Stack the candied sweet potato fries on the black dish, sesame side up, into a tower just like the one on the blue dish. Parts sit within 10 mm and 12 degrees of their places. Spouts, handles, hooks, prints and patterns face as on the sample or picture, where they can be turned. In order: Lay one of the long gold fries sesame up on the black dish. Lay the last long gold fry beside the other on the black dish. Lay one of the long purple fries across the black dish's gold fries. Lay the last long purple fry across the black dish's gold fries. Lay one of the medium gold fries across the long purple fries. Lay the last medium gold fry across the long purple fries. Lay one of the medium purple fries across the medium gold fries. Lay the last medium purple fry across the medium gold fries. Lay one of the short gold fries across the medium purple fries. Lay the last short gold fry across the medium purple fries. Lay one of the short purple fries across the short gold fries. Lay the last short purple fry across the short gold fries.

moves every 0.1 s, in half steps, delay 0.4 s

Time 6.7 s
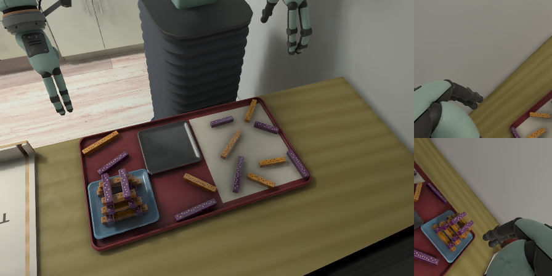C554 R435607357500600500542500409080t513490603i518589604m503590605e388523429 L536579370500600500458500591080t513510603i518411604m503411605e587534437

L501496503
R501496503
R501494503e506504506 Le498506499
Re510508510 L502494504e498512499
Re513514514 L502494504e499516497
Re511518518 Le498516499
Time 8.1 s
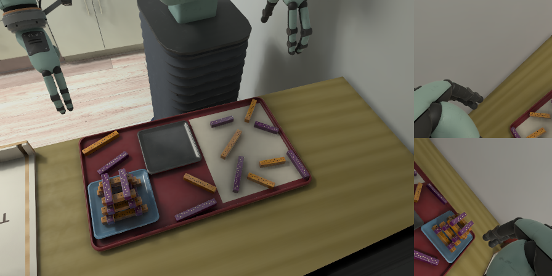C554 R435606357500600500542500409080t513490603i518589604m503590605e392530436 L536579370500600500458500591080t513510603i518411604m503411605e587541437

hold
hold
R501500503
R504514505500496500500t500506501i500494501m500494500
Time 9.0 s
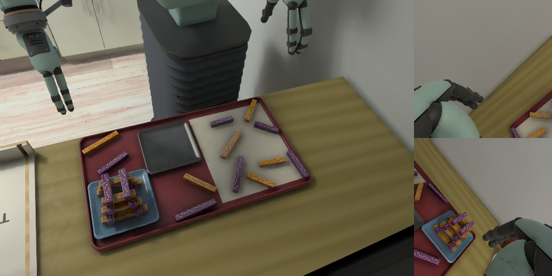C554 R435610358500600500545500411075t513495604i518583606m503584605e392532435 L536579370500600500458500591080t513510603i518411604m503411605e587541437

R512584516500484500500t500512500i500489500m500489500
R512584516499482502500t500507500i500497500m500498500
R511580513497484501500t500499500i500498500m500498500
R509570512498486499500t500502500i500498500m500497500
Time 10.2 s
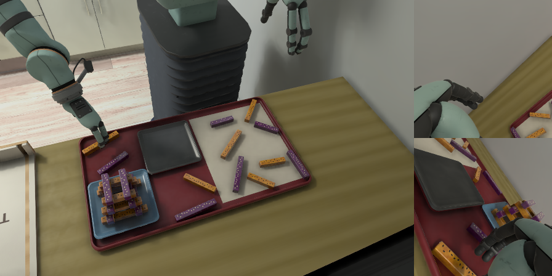C554 R440652363500600500567500426027t513519604i518559605m504561605e385557415 L536579370500600500458500591080t513510603i518411604m503411605e587541437

R502526504500498500500
R501528503
R501522503
R502510504
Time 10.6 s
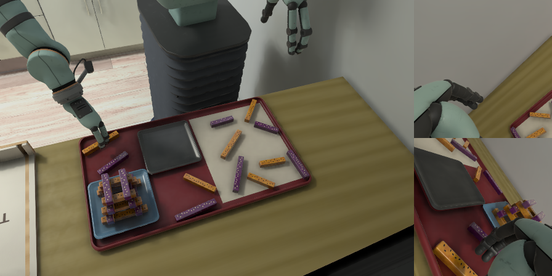C554 R440654363500600500567500426030t513518604i518561605m504561606e384559415 L536579370500600500458500591080t513510603i518411604m503411605e587541437

hold
hold
hold
R501498503t500502500i500498500m500498500
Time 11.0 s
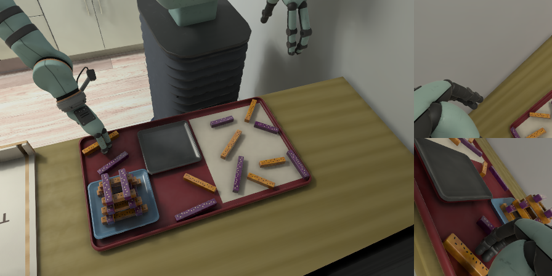C554 R440659363500600500568500426030t512518604i518561605m504561605e384563413 L536579370500600500458500591080t513510603i518411604m503411605e587541437

R501494503t500508500i500492500m500492500
Rt500511500i500489500m500489500
Rt501503500i500499500m500499500
Rt501507499i500496499m500499500
Rt500502500i500497500m500496500
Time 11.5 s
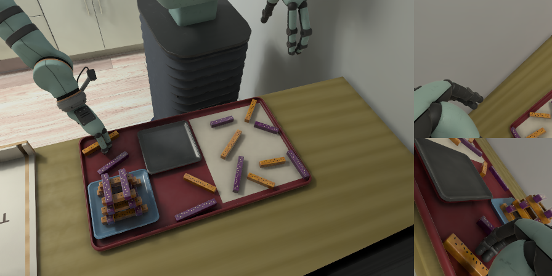C554 R440659363500600500568500426022t512522604i517556605m504557605e384563413 L536579370500600500458500591080t513510603i518411604m503411605e587542437

Rt500503500m500496500
Rt500499500i500501500m500501500
Rt500504499i500499499m500501500
R500496504t501506498i500498499m500500499
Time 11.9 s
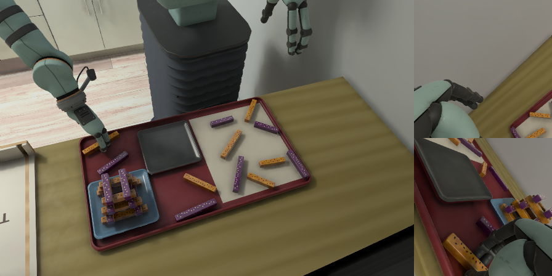C554 R440658363500600500568500426013t513527604i518552605m504554605e384563413 L536579370500600500458500591080t513510603i518411604m503411605e587541437

R500488504i500497499
R504478505t500505499i500496499m500498499
R519468507500506500500t500504499
R538462510500510500500
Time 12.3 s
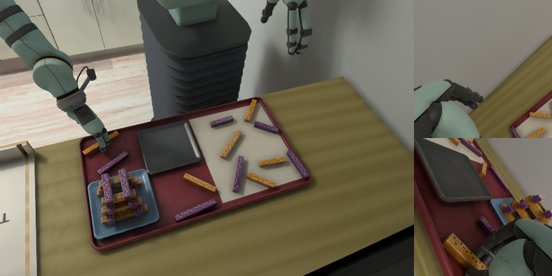C554 R440658363500600500568500426011t513528604i518552605m503553605e384562413 L536579370500600500458500591080t513510603i518411604m503411605e587541437

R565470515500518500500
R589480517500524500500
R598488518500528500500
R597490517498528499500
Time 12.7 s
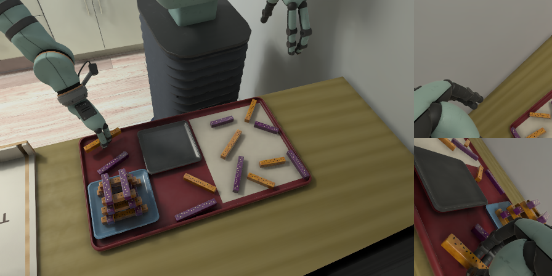C554 R446652364500600500563500422010t513529604i518551605m503553605e385560414 L536579370500600500458500591080t513510603i518411604m503411605e587541437

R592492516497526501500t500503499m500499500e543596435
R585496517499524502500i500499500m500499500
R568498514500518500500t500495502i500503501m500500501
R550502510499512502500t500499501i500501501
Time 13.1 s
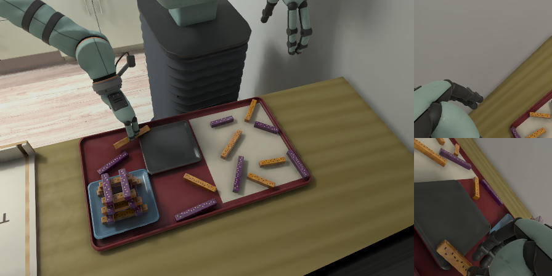C554 R467650368501600500545500411005t513532603i518548604m503551604e387575405 L536579370500600500458500591080t513510603i518411604m503411605e587542437

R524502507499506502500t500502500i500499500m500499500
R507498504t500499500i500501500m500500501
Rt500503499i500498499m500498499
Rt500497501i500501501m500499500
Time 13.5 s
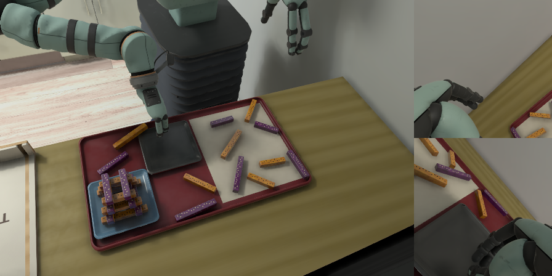C554 R480650370500600500535500406007t513530604i518550605m503551605e398592393 L536579370500600500458500591080t513510603i518411604m503411605e587541437

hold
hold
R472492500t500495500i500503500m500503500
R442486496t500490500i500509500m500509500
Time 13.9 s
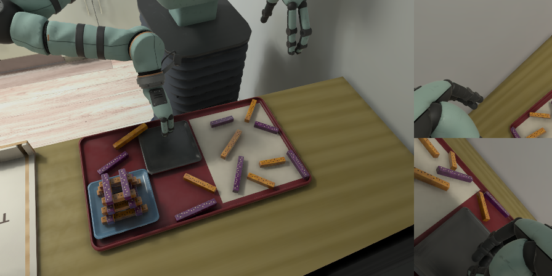C554 R481650370500600500534500406006t513530604i518550605m503550605e399593393 L536579370500600500458500591080t513510603i518411604m503411605e587541437

R430484497t500488500i500511500m500511500
R431486495i500509500
R434486494
R440486495
R464490498
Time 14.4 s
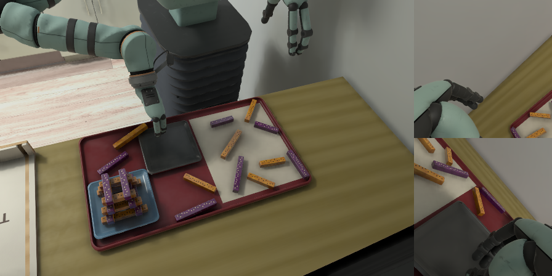C554 R471649369500600500534500406022t513522604i518557606m503557605e391583399 L536579370500600500458500591080t513510603i518411604m503411605e587541437

R488494500
hold
hold
R501502503503488495500m500501500
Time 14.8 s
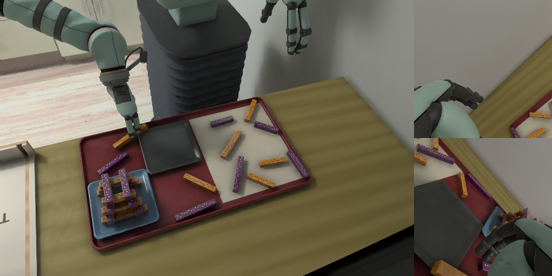C554 R459647368500600500534500406031t513517604i518562605m503561605e386569408 L536579370500600500458500591080t513510603i518411604m503411605e587542437

R499508502507476488500
R499508502509472484500
R499508502509470484500
R499508502509470484500
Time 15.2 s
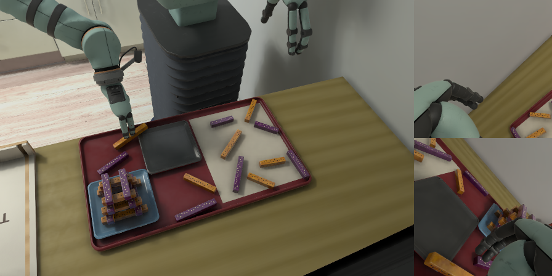C554 R458647368501600501538501407032t513517604i518562605m503561605e386568408 L536579370500600500458500591080t513510603i518411604m503411605e587542437

R500510500506474485500
R501516498503484490500
R500524500
R500522504
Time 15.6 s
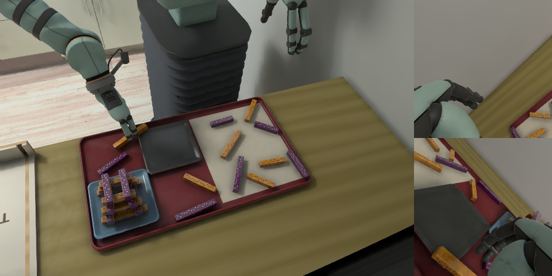C554 R458649368510599509555502417032t513517604i518562605m503562605e385565411 L536579370500600500458500591080t513510603i518411604m503411605e587542437

R501514505
R502506504
hold
Ri500501500
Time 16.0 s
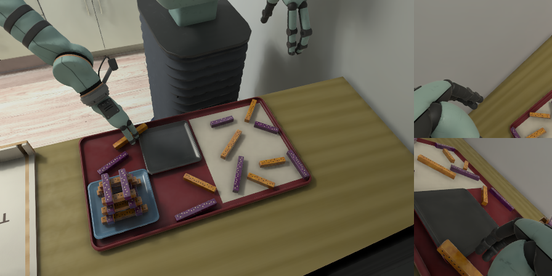C554 R458654367515598513563500423032t513517604i518562605m503562605e385568409 L536579370500600500458500591080t513510603i518411604m503411605e587542437

hold
Rt500503500i500497500m500497500
Rt500508500i500491500m500492500
Rt500512500i500488500m500488500
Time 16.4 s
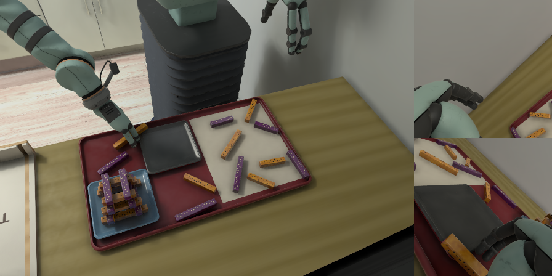C554 R458656367515598513563500423031t513517604i518561605m503562605e385569409 L536579370500600500458500591080t513510603i518411604m503411605e587542437

Rt500503500i500498500m500499500
Rt500507498i500496498m500498499
Rt500502500i500497500m500496500
Rt500503500m500495500
Rt500496501i500502501
Rt500502499i500500499m500501499
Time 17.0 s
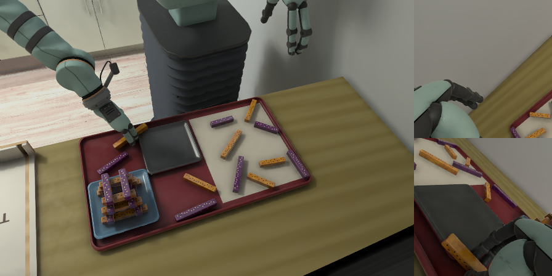C554 R458656367515598513563500423016t513526604i518553605m503555605e385570409 L536579370500600500458500591080t513510603i518411604m503411605e587542437

Rt501506498i500498498
R501496503497500501500t501508498i500495498m500498499
R502488504494500506500t500506499i500495499
R502480504491500511500
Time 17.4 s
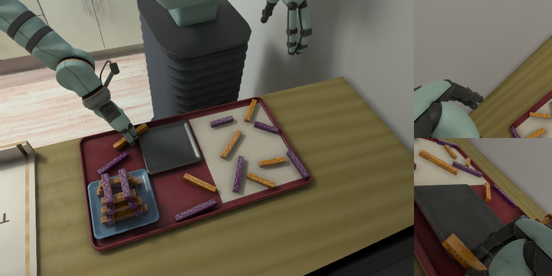C554 R458656367515598513563500423013t513525605i518552606m503551605e385569409 L536579370500600500458500591080t513510603i518411604m503411605e587542437

R504478505490500513500
R503478506490500513500
R502478504488500514500
R502478504489500512500
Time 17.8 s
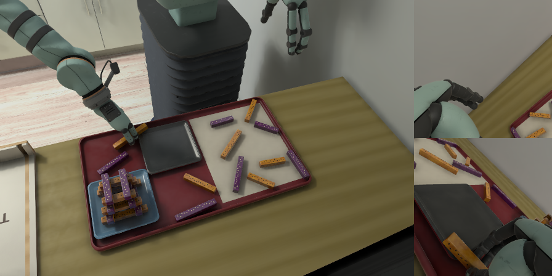C554 R458655367512599510563500423010t513528604i518551605m503551605e385569409 L536579370500600500458500591080t513510603i518411604m503411605e587542437

R502476504493500508500
R502476504
R508472502500508500500
R514468499500518500500
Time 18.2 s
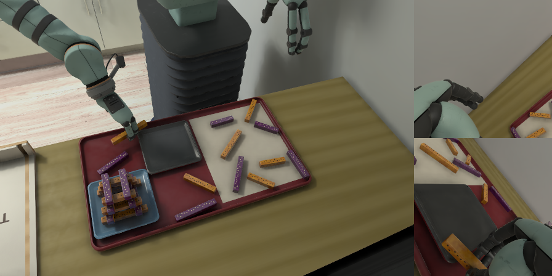C554 R458651368502600502563500422010t513528604i518550605m503551605e385567410 L536579370500600500458500591080t513510603i518411604m503411605e587542437

R527478497500530500500
R535494495500542500500
R538502494500546500500
R540506495500548500500e537576445
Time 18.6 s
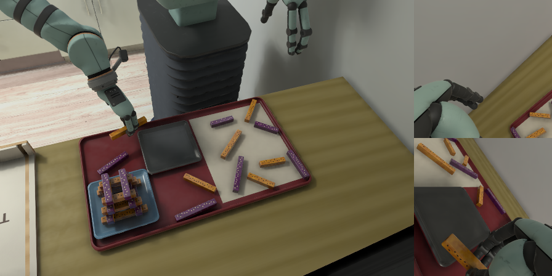C554 R459645367500600500559500420010t513528604i518550605m503551605e385565410 L536579370500600500458500591080t513510603i518411604m503411605e587542437

R540508495499548502500e545574443
R540508495499546502500e557574445
R540506495499546502500
R538506494497548501500
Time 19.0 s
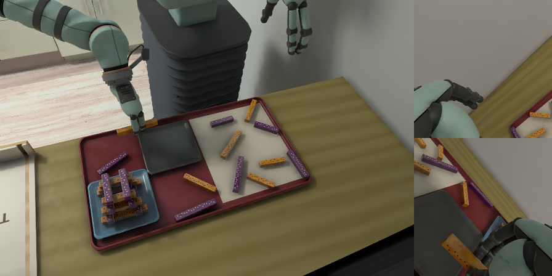C554 R467645366500600501532501405010t513528604i518550605m503551605e390580400 L536579370500600500458500591080t513510603i518411604m503411605e587542437

R537508496497544501500
R534510497499540502500
R525510496499532502500
R518508497498524499500
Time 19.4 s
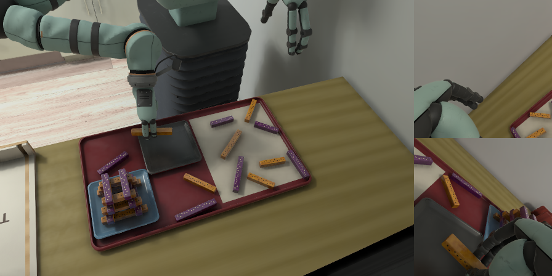C554 R477647364500600501491501400010t513528604i518550605m503551605e404594389 L536579370500600500458500591080t513510603i518411604m503411605e587541437

R509504501
hold
R501496503499500502500
hold
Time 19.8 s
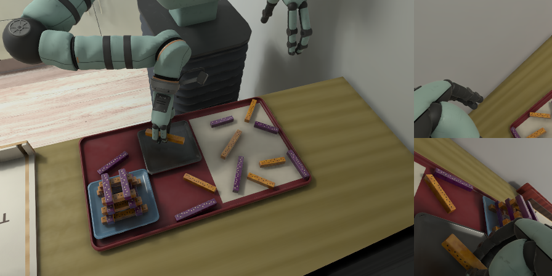C554 R482650363500600500469500405010t513528604i518550605m503551605e416599383 L536579370500600500458500591080t513510603i518411604m503411605e586541437

hold
R501514503500502500500
R501528503
R500524504
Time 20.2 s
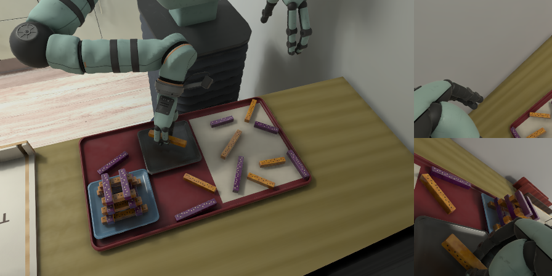C554 R483651363500600500466500406010t513528604i518550605m503551605e417600382 L536579370500600500458500591080t513510603i518411604m503411605e586541437

R501514503
hold
hold
hold
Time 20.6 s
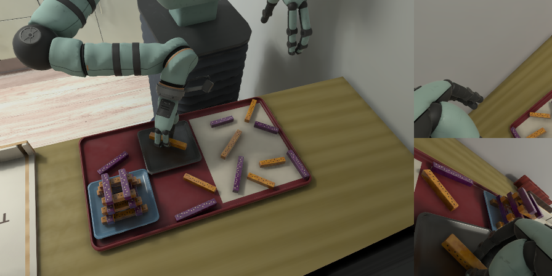C554 R483655363500600500465500406010t513528604i518550605m503551605e417603383 L536579370500600500458500591080t513510603i518411604m503411605e586541437

R501498503t501503500i500498500m500499500
Rt500501500i500499500m500499500
R501498503t500499500i500501500m500501500
Rt500498500i500502500m500502500
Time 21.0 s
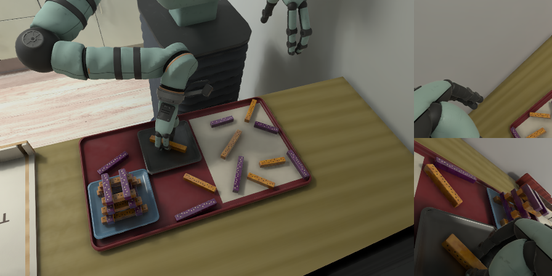C554 R483656363500600500465500406010t513528604i518550605m503551605e417603383 L536579370500600500458500591080t513510603i518411604m503411605e587541437

Rt500497500i500503500m500503500
R501496503t500497500i500503500m500503500
R501486503t500492500i500508500m500508500
R502474504499498502500t500487500i500513500m500513500
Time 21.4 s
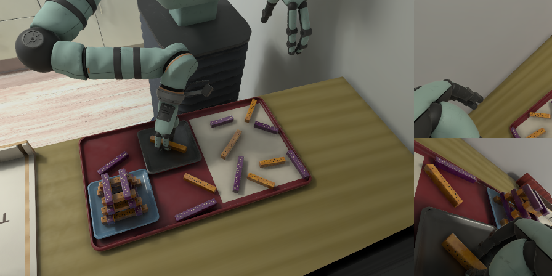C554 R483657363500600500465500406014t513526605i518553605m503553605e417603384 L536579370500600500458500591080t513510603i518411604m503411605e586541437

R502468504496482507500t500483500i500517500m500517500
R502468504494466515500t500481500i500519500m500518500
R502472504491458520500t500481500i500518500m500518500
R502480504491456520500t501484499i500517499m500518500
R503488506492456518500t500488498
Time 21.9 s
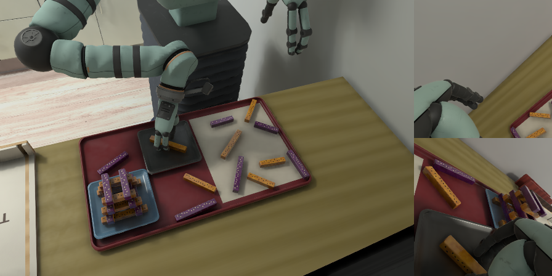C554 R483653363497600499470498404039t513514605i518565606m503566605e417601383 L536579370500600500458500591080t513510603i518411604m503411605e586541437

R503494506491456520500i500506499
R501498505491456520500
R501498505492456518500
R501498505492458518500
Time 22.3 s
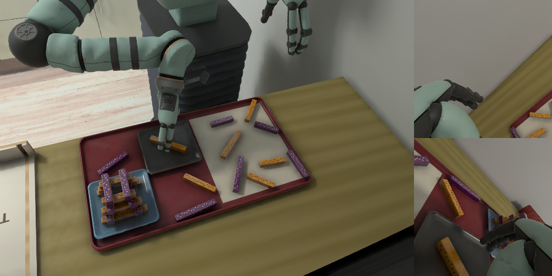C554 R483649363485598489504490401080t513493604i518588605m503588606e415599384 L536579370500600500458500591080t513510603i518411604m503411605e586541437

R501498505492458518500
R501498505491456520500
R501496505491456520500
R501496505492456518500
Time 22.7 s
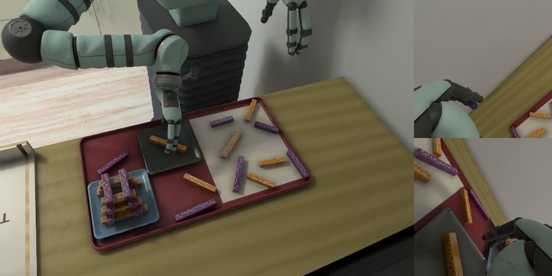C554 R483649363477595477535486407080t512490603i518588605m503589605e411598385 L536579370500600500458500591080t513510603i518411604m503411605e586541437

R500498504492458518500
R500498504492458518500e485470505
R500498504492456521500
R499498506492456521500
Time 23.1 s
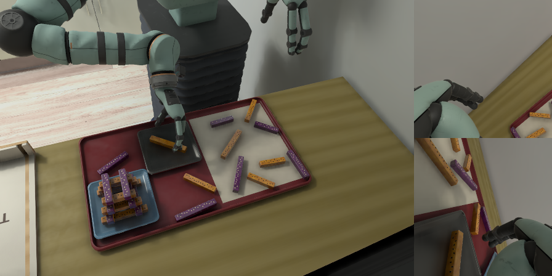C554 R483649363473588460568488428080t512490603i518588605m503589605e407593387 L536579370500600500458500591080t513510603i518411604m503411605e587541437

R499498506493460517500
R500498504495476509500
R501496503498492503500
hold
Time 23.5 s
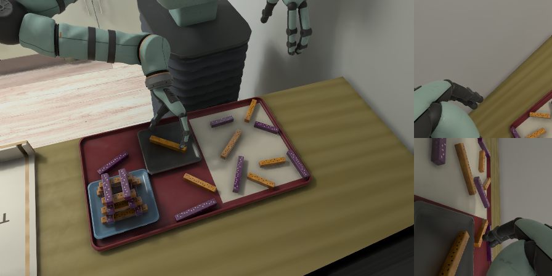C554 R483649363475582448587496452080t512490603i518588605m503590605e403587388 L536579370500600500458500591080t513510603i518411604m503411605e587541437

hold
hold
hold
Rt500497499i500505498m500502499
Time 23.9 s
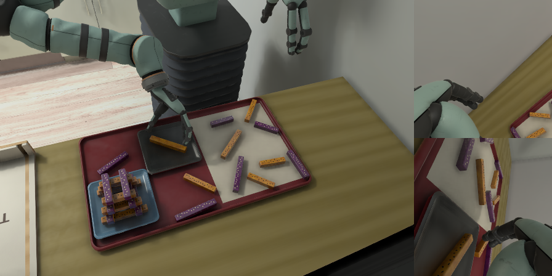C554 R483649363479579442594500466080t512490603i518588605m503590605e402585389 L536579370500600500458500591080t513510603i518411604m503411605e587541437

Rt500490496i500513494m500508496
Rt499484491i499516490m500515491
Rt498483488i499516489m500516489
Rt499489490i500512490m500510492
Rt501494494i500509492m500508493
Rt502497497i501506494
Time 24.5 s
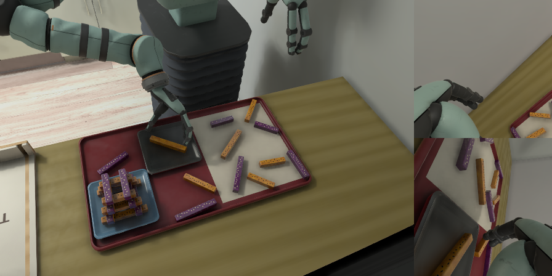C554 R483649363479579442594500465080t512484601i518595602m503594603e402585389 L536579370500600500458500591080t513510603i518411604m503411605e587541437

Ri500504495
Ri500504495
Ri500504495
Ri501504495
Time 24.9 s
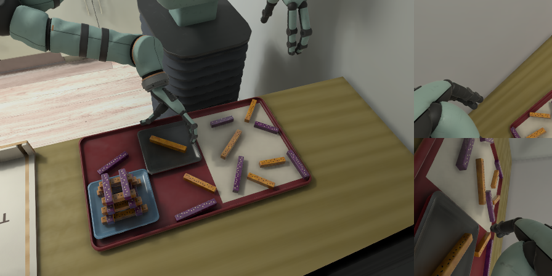C554 R483649363479579442594500465080t512470590i517608594m503609592e402585389 L536579370500600500458500591080t513510603i518411604m503411605e587541437

Ri501503496
Ri501503496
Ri500502496
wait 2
R501512503500498500500t500504503i500489507m500496503
R501524503t500505504i500493505m500495504
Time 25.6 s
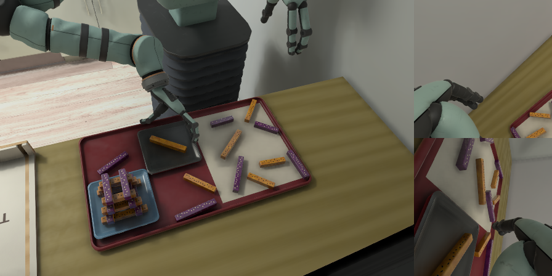C554 R483649363479579442594500465080t513469589i518611592m503611591e402585389 L536579370500600500458500591080t513510603i518411604m503411605e587541437

R501528503i500494505m500495504
R502526504i500496503m500496504
R501520503m500496504
R501514503t500502501m500496503
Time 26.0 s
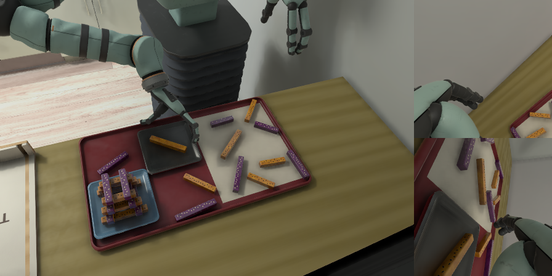C554 R483652363479579442594500466080t513471591i518605594m503608593e402587389 L536579370500600500458500591080t513510603i518411604m503411605e587541437

Rt500502502
Rt500503502
Rt500502502
Rt500499499i500499500m500499500
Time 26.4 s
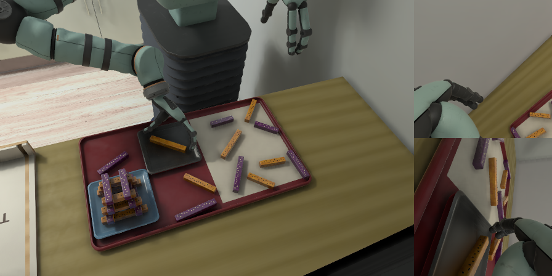C554 R483657363479579442594500466080t513474594i518601597m503603598e403591389 L536579370500600500458500591080t513510603i518411604m503411605e587541437

Rt500499499i500498501m500498501
Rt500504503i500493505m500492505
Rt500510506i500491506m500491506
Ri500496503m500496503
Rt500507504i500495502m500496502
Rt500501501i500497501m500499500
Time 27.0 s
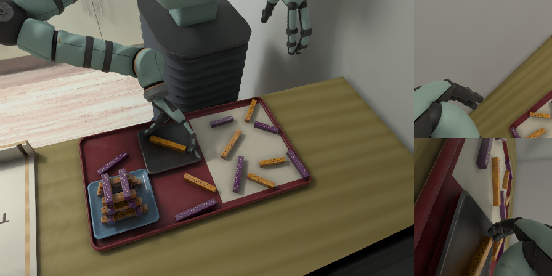C554 R483657363479579442594500466080t513476595i518599598m503599600e403591389 L536579370500600500458500591080t513510603i518411604m503411605e587541437

Rt500494496
R501492503
R501486503503498499500t500500499i500494503m500495502
R498484503514492496500t500504502i500497502m500497501
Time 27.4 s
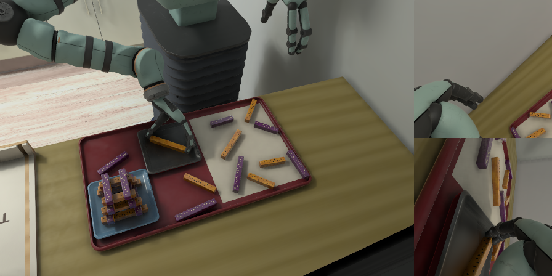C554 R483657363479579442594500466080t513482600i518593602m503593603e403591389 L536579370500600500458500591080t513510603i518411604m503411605e587541437

R497484505525486493500
R496484507530482492500i500501499m500501500
R497486505531482490500t500503502m500502500
R495490504533482491500t500504502i500502499
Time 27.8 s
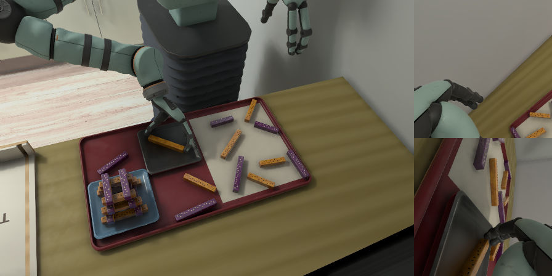C554 R483655364482582445595500469080t513481598i518590604m503590604e401588390 L536579370500600500458500591080t513510603i518411604m503411605e587541437

R497494505526486494500t500502500i500501500m501500500
R501496503513494498500t500502500i500499501m500499500
Rt500502501i500500501m500500499
Ri500499500m500499500
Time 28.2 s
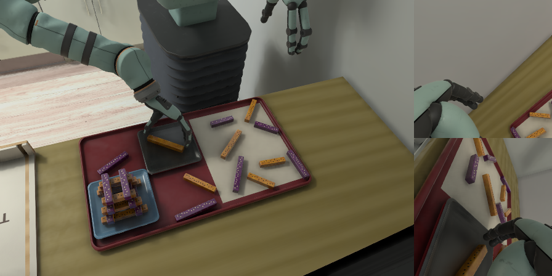C554 R482654365494594467599500483080t513485601i518591603m503591604e398577392 L536579370500600500458500591080t513510603i518411604m503411605e587541437

hold
R501496503495504501500t500499500i500502499m500501500
R500498500487510502500t497495497i500509495m500506497
R500498500481512501500t501491495i500513493m500510495
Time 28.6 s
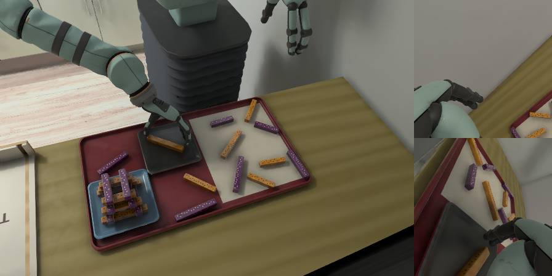C554 R482654365495595470599501485080t513487602i518588604m503591604e398575392 L536579370500600500458500591080t513510603i518411604m503411605e587542437

R500496500480512502500t500492495i500512493m500509495
R500496500480514502500t500495497i500508495
R502496501480514502500t500498498i501506495
R502496501480512502500m500501499
